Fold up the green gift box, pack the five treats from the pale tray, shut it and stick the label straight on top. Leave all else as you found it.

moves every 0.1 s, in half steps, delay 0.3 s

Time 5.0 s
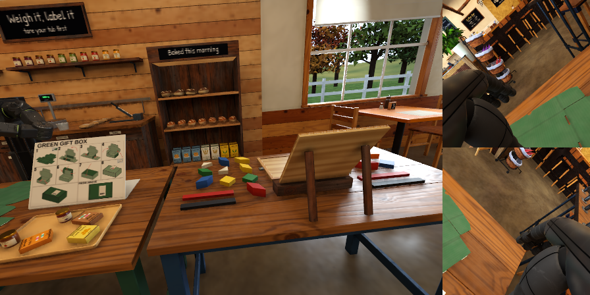C518 R119515436500600500515500401081t513490603i518589604m503590605r489590602l476588586e044466488 L177553434496595468499532595081t513510603i518411604m503410605r489410602l476412586e224542527

hold
L498498502
hold
hold
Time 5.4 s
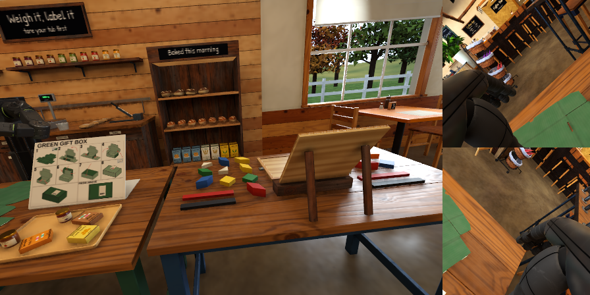C518 R119515436500600500515500401081t513490603i518589604m503590605r489590602l476588586e044466488 L175552432499594466502534594081t513510603i518411604m503410605r489410602l476412586e224539524

hold
hold
L498498504
hold
L498496504
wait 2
L498498502
hold
R500500504500500498500
R513506511507502488500
R539516526518504469500
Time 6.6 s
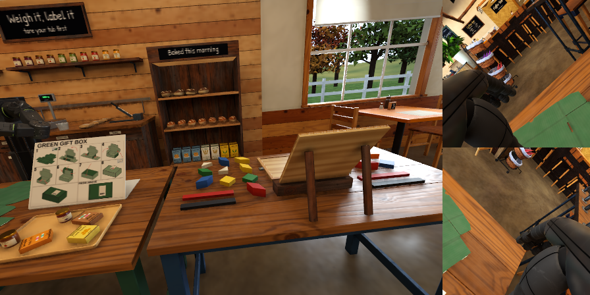C518 R119515436500600500515500401081t513490603i518589604m503590605r489590602l476588586e044466488 L175551432499594466502534594081t513510603i518411604m503410605r489410602l476412586e224539524

R573524546537510442500e495532480
R606522568558518415500e493548472
R631502589584530389500e486564469
R641468599611544370500e482584463
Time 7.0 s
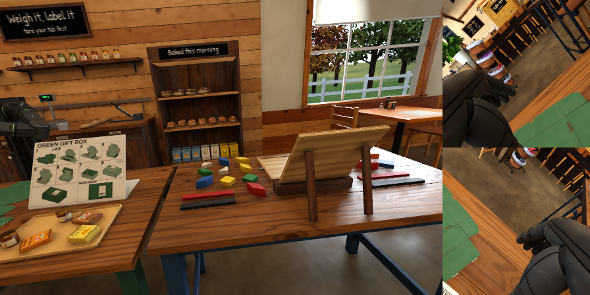C518 R123517438510599506514504401081t513490603i518589604m503590605r489590602l476588586e044468487 L175551432499594466502534594081t513510603i518411604m503410605r489410602l476412586e224539524

R633422589645558356500e476600463
R603378555676572350500e470616466
R554348499708578347500e464630472
R492348430734580349500e459636482
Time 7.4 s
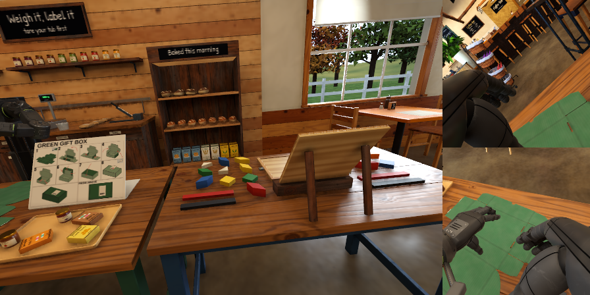C518 R146515454567563540512544411081t513490603i518589604m503590605r489590602l476588586e042476482 L175551432498594466502534594081t513510603i518411604m503410605r489410602l476412586e224539524

R429384366752576348500
R374452318762570350500
R335536303760566350500e457646516
R314618318750564350500e455636528
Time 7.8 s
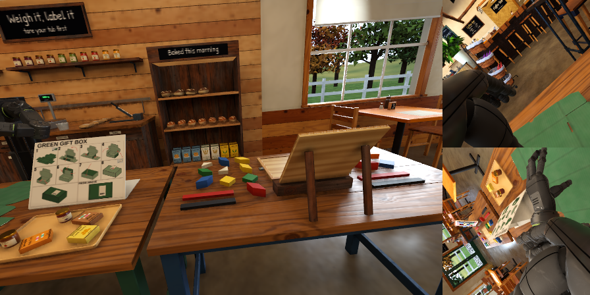C518 R156488452586450505551586489081t513490603i518589604m503590605r489590602l476588586e037494478 L175551432498594466502534594081t513510603i518411604m503410605r489410602l476412586e224539524

R310680358735568353500e456624538
R321716411713572362500e460610544
R342724464688574378500e464594546
R368712509663574397500
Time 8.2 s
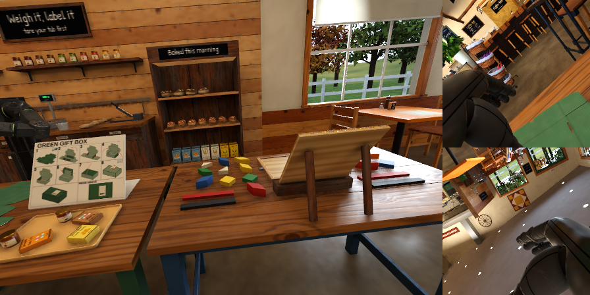C518 R129494417523479405596489526081t513490603i518589604m503590605r489590602l476588586e029516479 L175551432499594466502534594081t513510603i518411604m503410605r489410602l476412586e224539524

R394682536636570419500
R418646548609560440500
R442604547580546460500
R464566536551530475500
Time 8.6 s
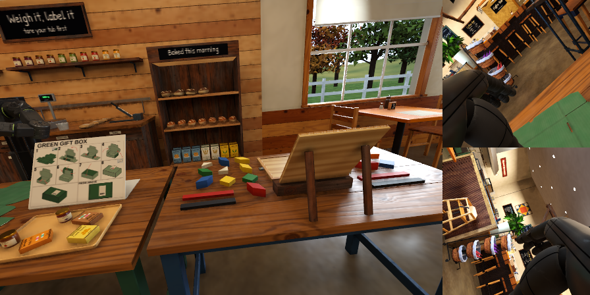C518 R103533410505571430562443446081t513490603i518589604m503590605r489590602l476588586e022533487 L175551432499594466502534594081t513510603i518411604m503410605r489410602l476412586e224539524

R481532521
R493512510
R498502504504502500500
hold
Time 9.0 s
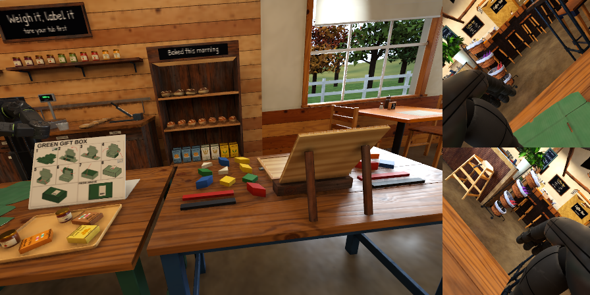C518 R094551418512593466533464413081t513490603i518589604m503590605r489590602l476588586e019539492 L175551432499594466502534594081t513510603i518411604m503410605r489410602l476412586e224539524

hold
hold
hold
hold
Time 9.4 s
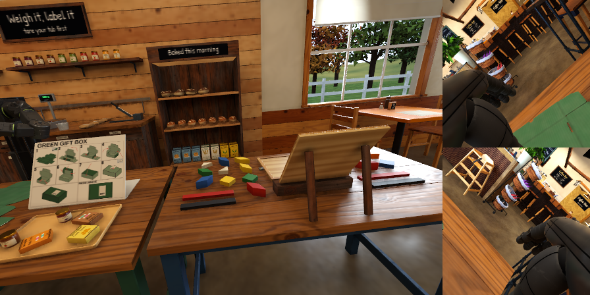C518 R093552419512594468531466411081t513490603i518589604m503590605r489590602l476588586e019539492 L175551432499594466502534594081t513510603i518411604m503410605r489410602l476412586e224539524

R498498504
R498496506
hold
R500498504
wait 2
B500501502
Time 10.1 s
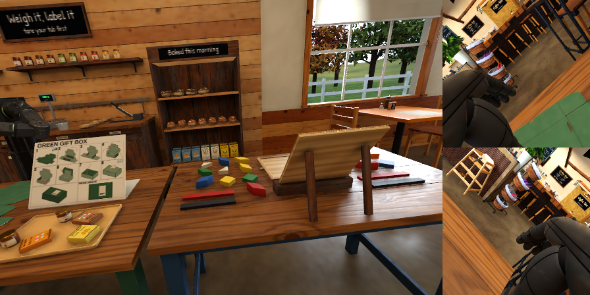C518 R093551419512594468531466411081t513490603i518589604m503590605r489590602l476588586e018539492 L175551432499594466502534594081t513510603i518411604m503410605r489410602l476412586e224539524

B499503507
B498506514
B497509522
B497513530
B496516537
B495519544
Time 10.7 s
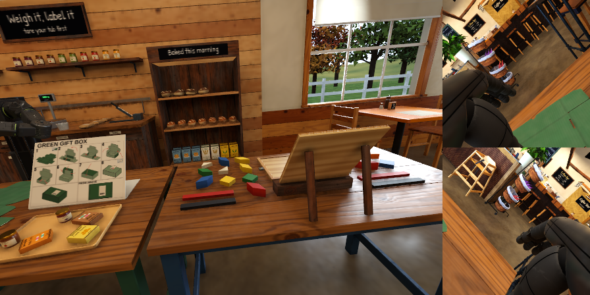C518 R097552419513594469533466412081t513490603i518589604m503590605r489590602l476588586e021539491 L178551434499594466500534594081t513510603i518411604m503410605r489410602l476412586e226539527

B493521551
B492524557
B491527562
B491529568
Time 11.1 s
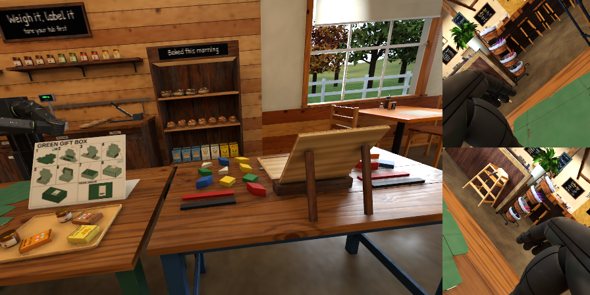C518 R119552421516594470542466416081t513490603i518589604m503590605r489590602l476588586e037539485 L199551444503594467491534594081t513510603i518411604m503410605r489410602l476412586e236539542

B490530573
B490532576
B489534579
B488535582
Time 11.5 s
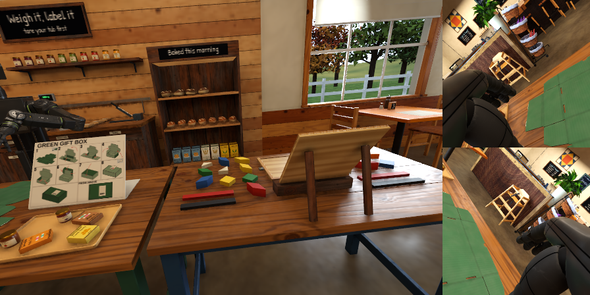C518 R157551431521594473556466425081t513490603i518589604m503590605r489590602l476588586e064539479 L231551468509594468474534590081t513510603i518411604m503410605r489410602l476412586e250539571

B488535585
B488535586
L498498502500500498500 B488536586
B488536585
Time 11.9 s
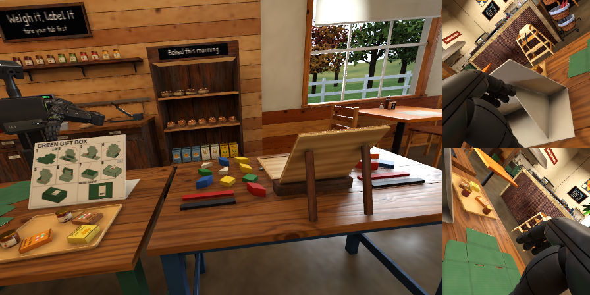C518 R202552453526594479572466440081t513490603i518589604m503590605r489590602l476588586e100539478 L265551506516594470454534582081t513510603i518411604m503410605r489410602l476412586e260539610

B488536585
B488535583
L496498500 B488534581
B489532578
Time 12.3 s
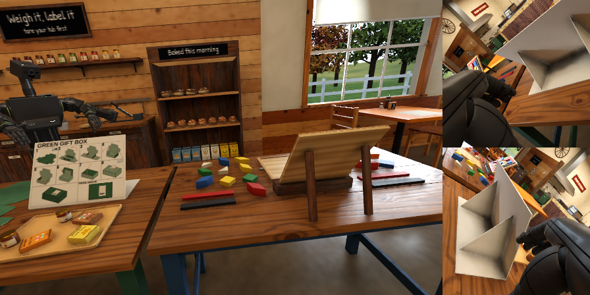C518 R243552488531594486585466460081t513490603i518589604m503590605r489590602l476588586e139539486 L291551555523594475435534568081t513510603i518411604m503410605r489410602l476412586e260539655

B490531574
B491529569
B491527564
B492525559
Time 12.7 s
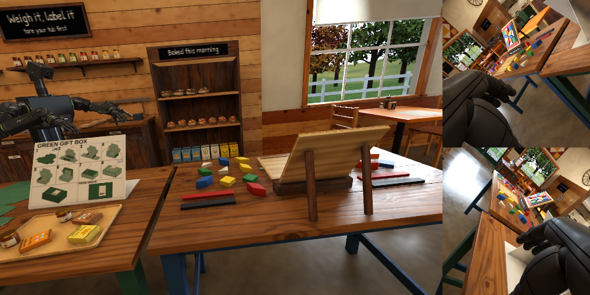C518 R273551530533594494592466481081t513490603i518589604m503590605r489590602l476588586e172539503 L304551607529594482420534550081t513510603i518411604m503410605r489410602l476412586e250539695

B493523553
B494520547
B495517540
B496514533
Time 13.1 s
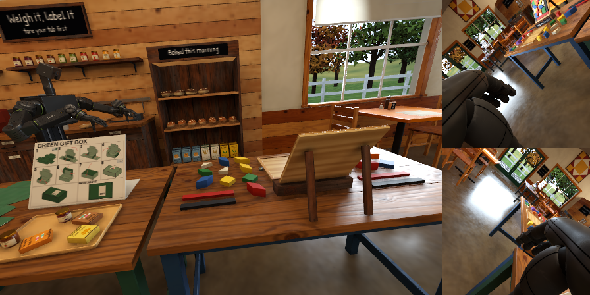C518 R290551568534594500594466499081t513490603i518589604m503590605r489590602l476588586e195539522 L305551649532594488412534534081t513510603i518411604m503410605r489410602l476412586e235539726

B497510525
B498507518
B499504510
hold
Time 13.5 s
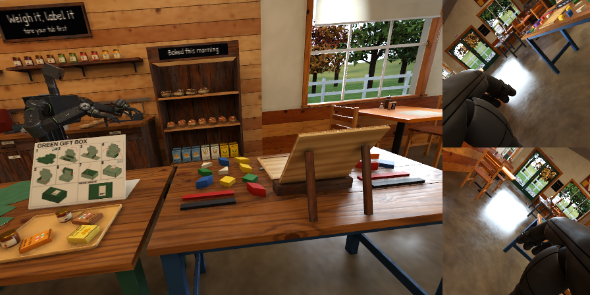C518 R296551593534594504594466511081t513490603i518589604m503590605r489590602l476588586e208539536 L301551676533594491409534523081t513510603i518411604m503410605r489410602l476412586e222539743

hold
hold
hold
hold
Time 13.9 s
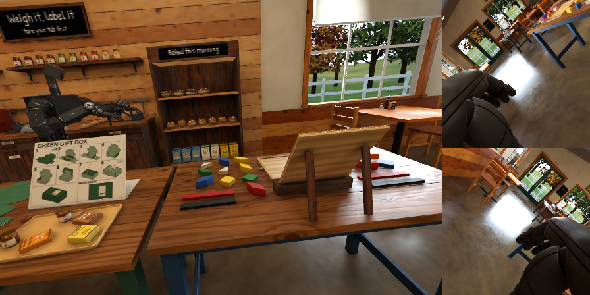C518 R297551600533594505593466514081t513490603i518589604m503590605r489590602l476588586e212539540 L300551683533594493408534520081t513510603i518411604m503410605r489410602l476412586e218540748

hold
B501500500
B504500500
B507500500
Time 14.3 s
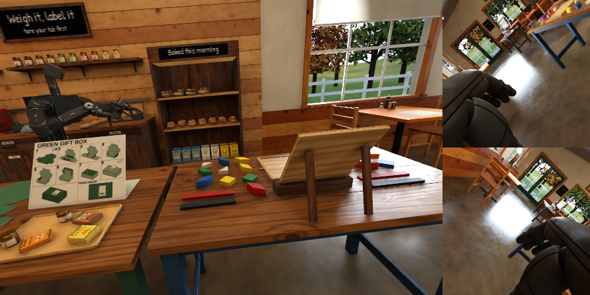C518 R297551600533594506593466514081t513490603i518589604m503590605r489590602l476588586e211539540 L300551682533594493408534520081t513510603i518411604m503410605r489410602l476412586e218539748

B510500500
B514500501
B517500501
B520500500
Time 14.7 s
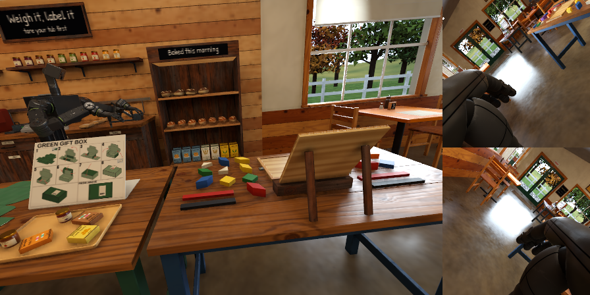C518 R298551600534594506593466514081t513490603i518589604m503590605r489590602l476588586e213539540 L301551682533594493408534520081t513510603i518411604m503410605r489410602l476412586e220540747

B522500500
B525500501
B528500501
B531500501
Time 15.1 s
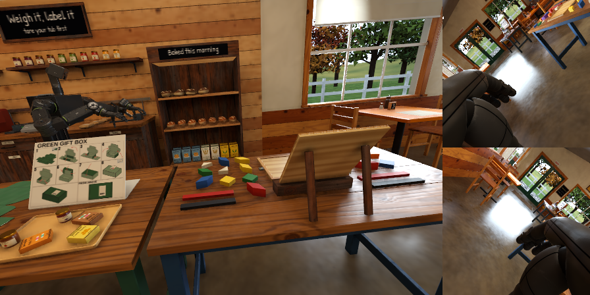C518 R306551600533594506593466514081t513490603i518589604m503590605r489590602l476588586e220539540 L308551682533594493408534520081t513510603i518411604m503410605r489410602l476412586e226540747

B534500501
B537500501
B539500501
B541500501
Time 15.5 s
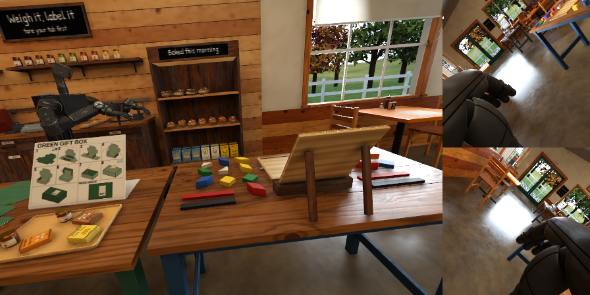C518 R317551600533594506593466514081t513490603i518589604m503590605r489590602l476588586e232539540 L319551682533594493408534519081t513510603i518411604m503410605r489410602l476412586e238540747

B544500501
B546500501
B548500501
B550500501
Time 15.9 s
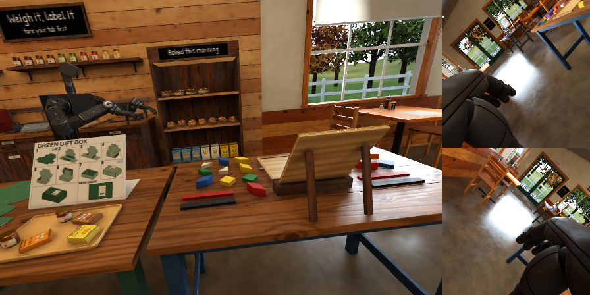C518 R334551600533594506593466515081t513490603i518589604m503590605r489590602l476588586e248539540 L336551682533594493408534519081t513510603i518411604m503410605r489410602l476412586e254540747

B553500501
B554500501
B556500501
B557500502
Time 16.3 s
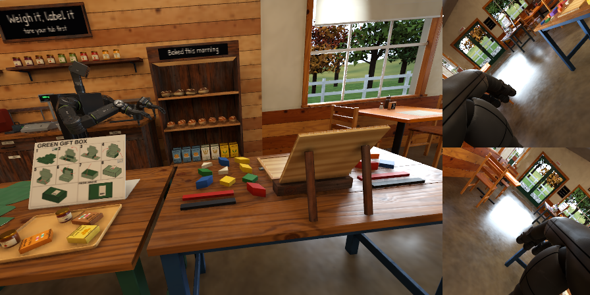C518 R354551600533594506593466515081t513490603i518589604m503590605r489590602l476588586e269539539 L356551682533594493408534519081t513510603i518411604m503410605r489410602l476412586e274540747

B559500502
B560500502
B561500501
B561500501
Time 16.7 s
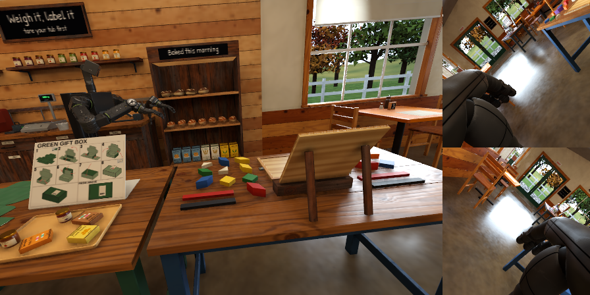C518 R378551600533594506593466515081t513490603i518589604m503590605r489590602l476588586e293539539 L379551682533594493408534519081t513510603i518411604m503410605r489410602l476412586e297540746

B562500501
B563500502
B564500502
B565500502
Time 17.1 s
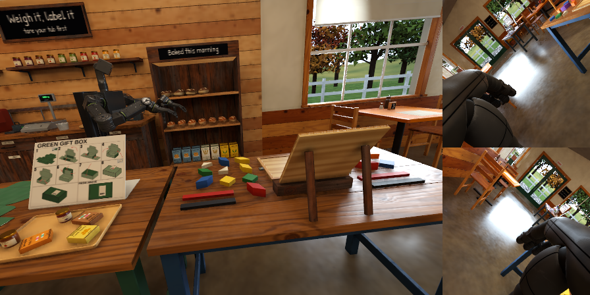C518 R404551600533594506593466516081t513490603i518589604m503590605r489590602l476588586e319539539 L405551683533594493408534518081t513510603i518411604m503410605r489410602l476412586e322540746

B565500501
B564500501
B564500502
B564500502
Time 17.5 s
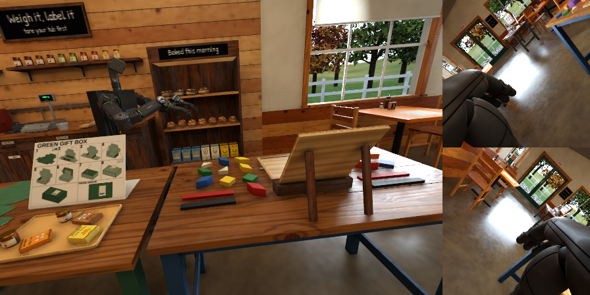C518 R431551601533594506593466516081t513490603i518589604m503590605r489590602l476588586e347539539 L431551683533594494408534518081t513510603i518411604m503410605r489410602l476412586e349539746

B563500502
B563500501
B562500501
B561500501
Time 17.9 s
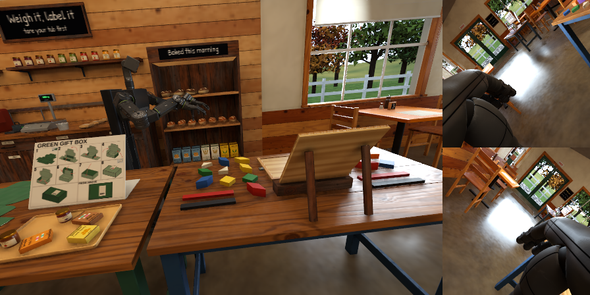C518 R458551601533594507593466516081t513490603i518589604m503590605r489590602l476588586e374539539 L458551684534594494408534517081t513510603i518411604m503410605r489410602l476412586e375539747

B560500502
B559500502
B558500502
B556500501
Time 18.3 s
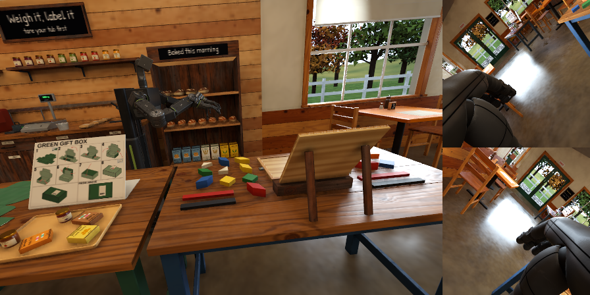C518 R485552602533594507593466517081t513490603i518589604m503590605r489590602l476588586e401539539 L485551684533594494407534517081t513510603i518411604m503410605r489410602l476412586e401539747

B555500501
B553500501
B551500501
B549500501
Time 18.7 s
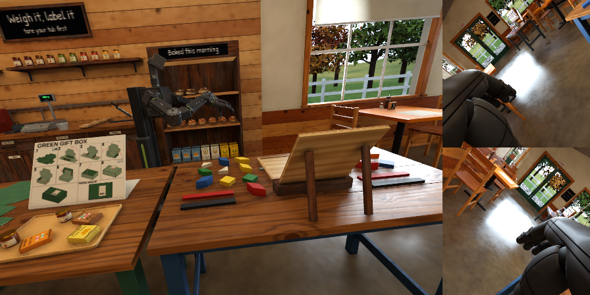C518 R510551602533594507593466517081t513490603i518589604m503590605r489590602l476588586e426539540 L509551685533594494407534516081t513510603i518411604m503410605r489410602l476412586e425539747

B547500501
B545500501
B542501501
B540501501
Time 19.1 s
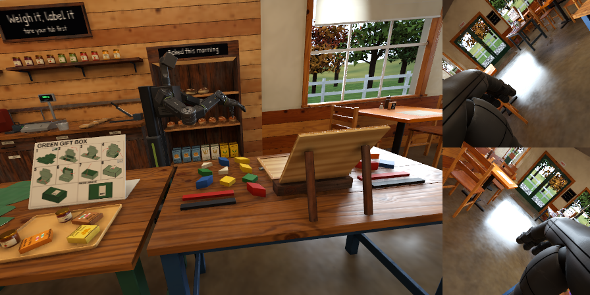C518 R532551603533594507592466518081t513490603i518589604m503590605r489590602l476588586e448539540 L531551686533594494407534516081t513510603i518411604m503410605r489410602l476412586e447539747

B538500501
B535499501
B532500501
B529500501
